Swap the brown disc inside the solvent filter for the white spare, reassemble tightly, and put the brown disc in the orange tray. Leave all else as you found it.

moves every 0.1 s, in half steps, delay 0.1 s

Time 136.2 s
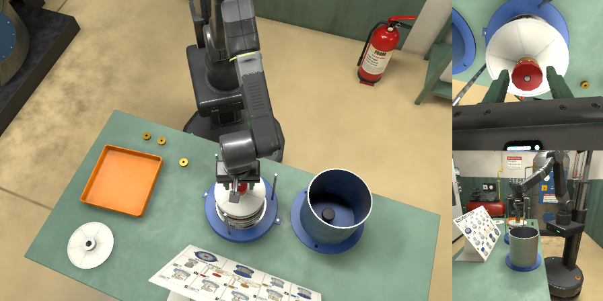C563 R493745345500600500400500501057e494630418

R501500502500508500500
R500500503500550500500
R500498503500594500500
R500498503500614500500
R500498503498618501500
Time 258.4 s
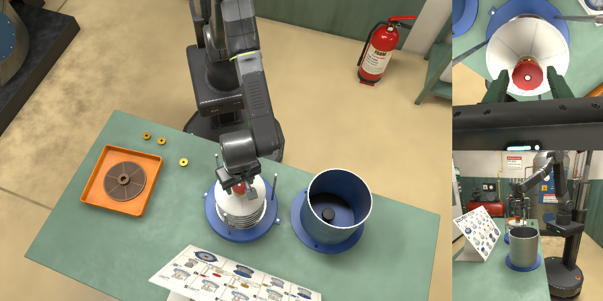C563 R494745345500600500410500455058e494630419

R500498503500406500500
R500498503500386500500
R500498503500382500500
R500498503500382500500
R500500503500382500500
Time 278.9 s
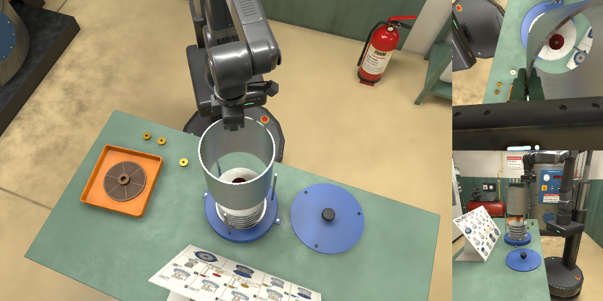C563 R492701367500600500508500400004e486619456

R500554500
R500552503
R500552503
R498552501
R500556500
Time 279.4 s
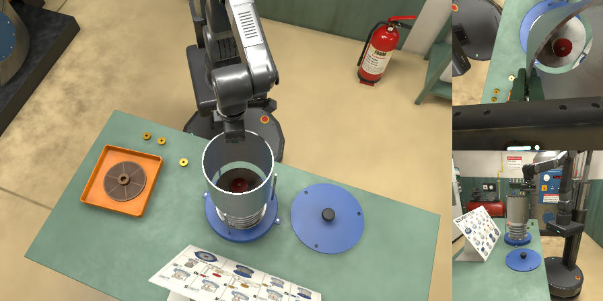C563 R492717367500600500508500400004e488619450

R501564502
R500570503
R498574501
R498570501
R501560502
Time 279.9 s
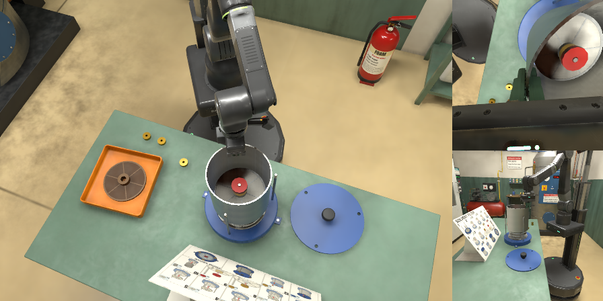C563 R492738367500600500508500400004e491622438

R501542502
R500524503
R498514501
R500510500
R500506500
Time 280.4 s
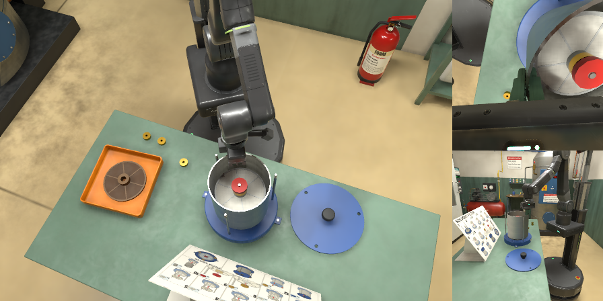C563 R492748367500600500508500400004e492624432

hold
hold
hold
R500498500500500500528
hold
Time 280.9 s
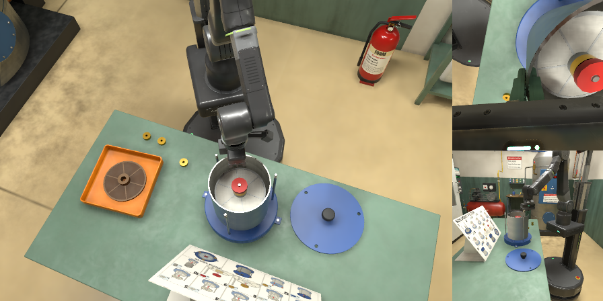C563 R492749367500600500508500400004e493624431

R500498503
hold
hold
hold
R500488503
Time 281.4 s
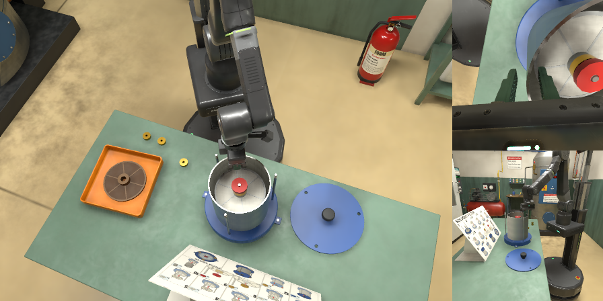C563 R492749367500600500508500400032e492624431

R500464503
R501440502500496500500
R500420500500486500500
R523422490500462500504
R562436473500432500500
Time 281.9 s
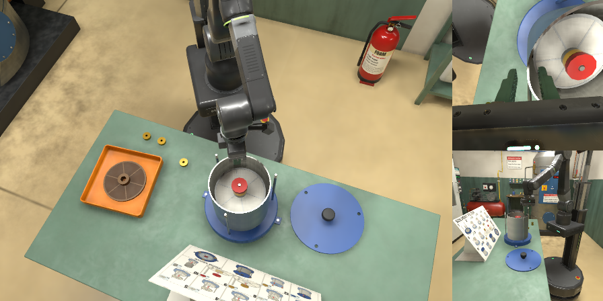C563 R492735366500600500517500401032e490621442

R594452458500412500507
R605460453502406499500
R605472453502404499503
R603486454500402500500
R600508456500400500503
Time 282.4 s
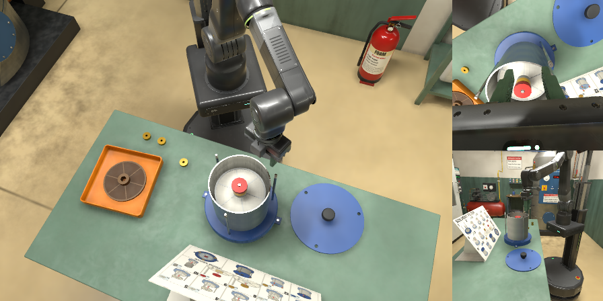C563 R518724355500600500584500446042e500624434

R596530457500400497500
R588552461500402497503
R582568463499404498500
R579580465499404498500
R577586466500406500500
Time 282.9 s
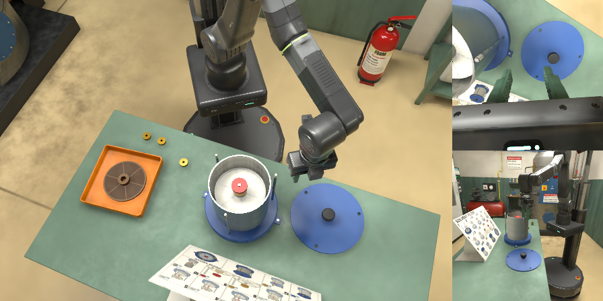C563 R543737344500600500593500536048e515635418

R571590468499404498506
R562596473499402498500
R547600479499404498500
R532604486499406498500
R517592492499420498503
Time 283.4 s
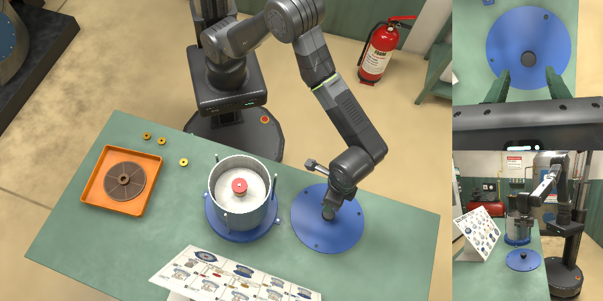C563 R560763336499600500529500596054e531651404

R505568496500444500500
R498538501500468500500
R497514502499488498500
hold
hold
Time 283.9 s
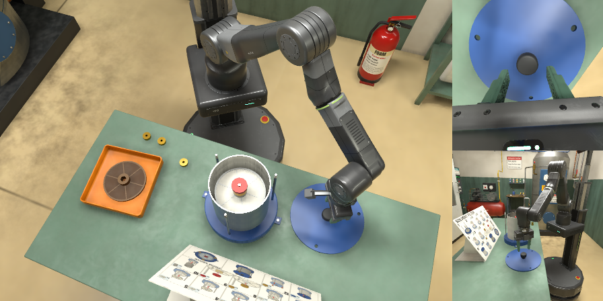C563 R562776336500600500492500600057e534657400

hold
R497518500500500500500
R497538500
R498550501
R498548501
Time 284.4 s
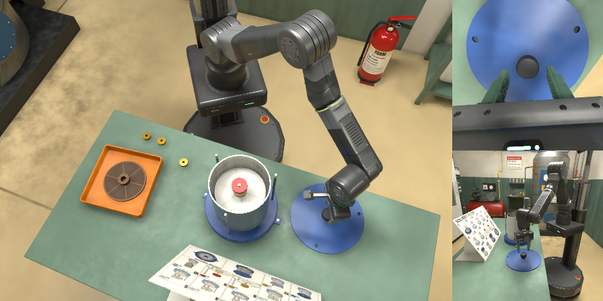C563 R562782335500600500493500600057e536660398

R497540502
R498526501
R498512501
R498502501
hold
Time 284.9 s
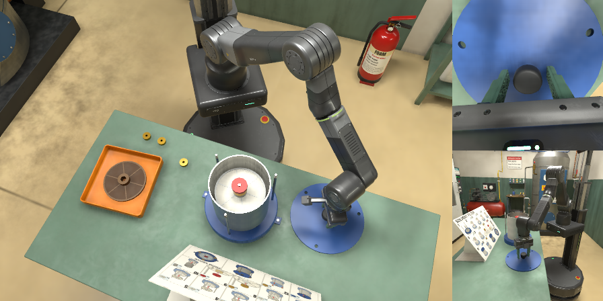C563 R562790336500600500493500600057e537664395

R498498501500500500460
R498498501500500500460
R498498501500500500460
R498498501500500500460
R498498501499500498490
R498498501499500498490
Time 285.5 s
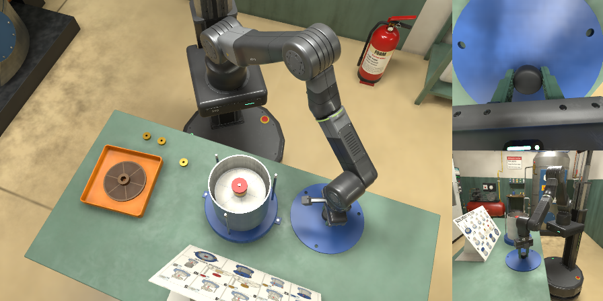C563 R562790336500600500493500600039e537664395

R498498501500500500490
hold
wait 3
R498476501
R498450501
R498414501499498498500
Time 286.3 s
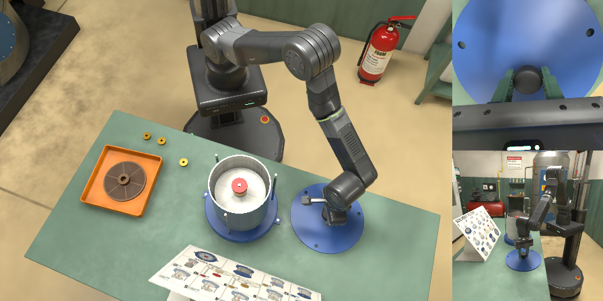C563 R562787336500600501493499600039e536662397

R498386501
R498372501
R498372501500498500500
R498374501
R497376500
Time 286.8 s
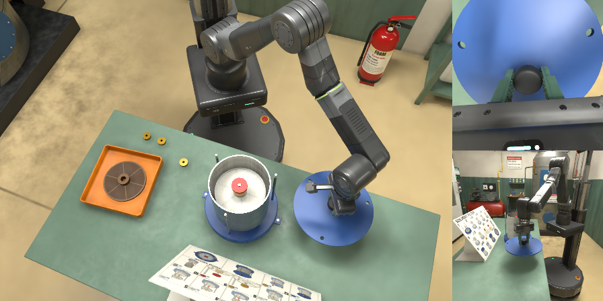C563 R562758336500600501491499600039e528647407

R486378501499498498500
R468382504
R440398510500498500500
R417420513500498500500
R397450516500498500500
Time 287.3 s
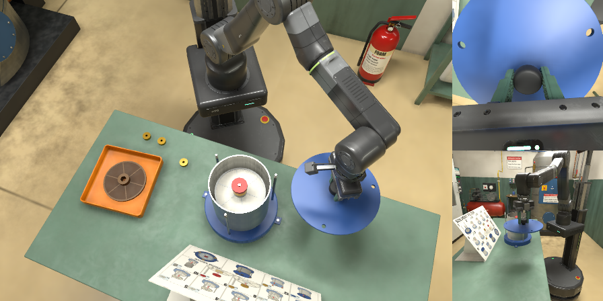C563 R553729337500600501489499599039e516636417

R385474517500498500500
R382490520
R382498520498498501500
R380500521
R382500520500498500500
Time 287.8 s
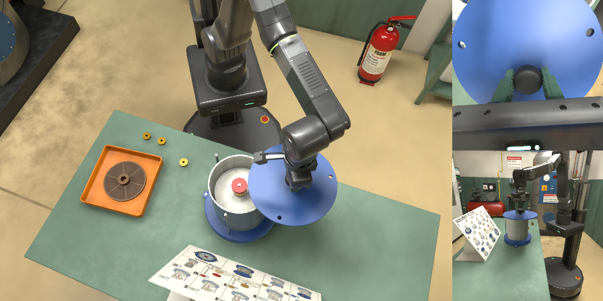C563 R522726341500600500487500599039e501628424

R386500519
R395500517
R420500513
R447498510
R475496507
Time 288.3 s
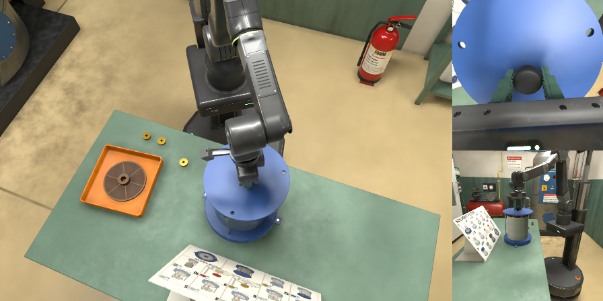C563 R495727345500600500486500599039e492626428

hold
R500494500
hold
hold
hold
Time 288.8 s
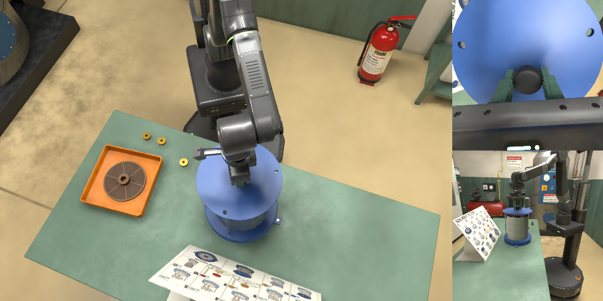C563 R494727345500600500486500599039e492626428

hold
R502494503
hold
R500494503500498500500
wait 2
R501504502500502500500
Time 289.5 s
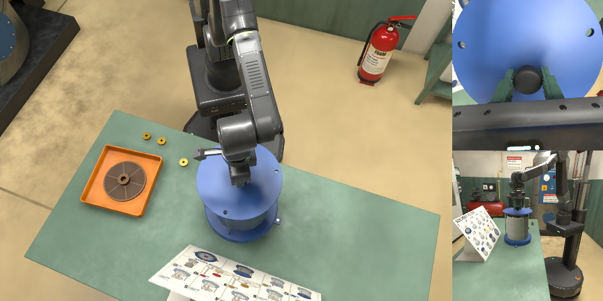C563 R494727345500600500486500599039e492626428

R500516503
R498520501
R498516501
R500514503
R500512503
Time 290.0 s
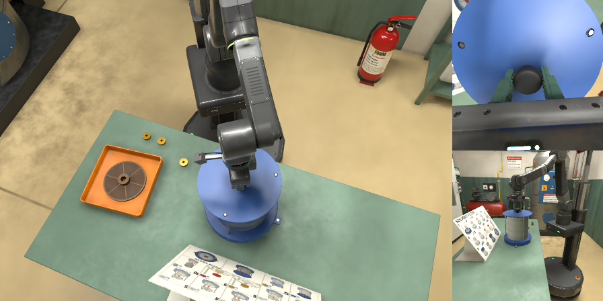C563 R494733345500600500486500599039e493627425

R500504503
hold
hold
R501500502500500500518
hold
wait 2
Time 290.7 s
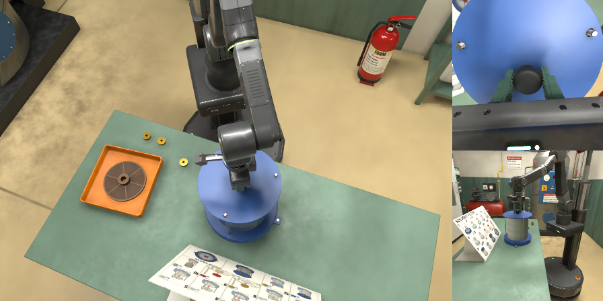C563 R494735345500600500486500599052e493627424

R500494503
R500474503
R500450503500502500500
R500422503500506500500
R493406508500512500500
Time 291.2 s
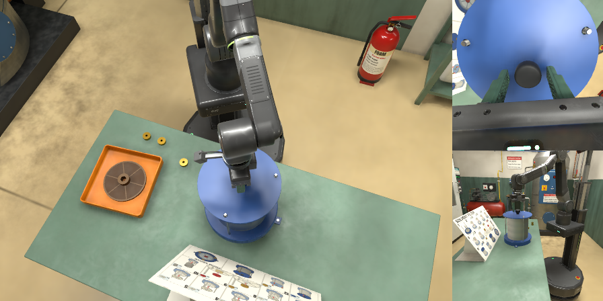C563 R494727345500600501488499599057e492625428

R467428530500520500500
R439464552500524500497
R420506566500524500500
R415534573500522500500
R411546575501520502500
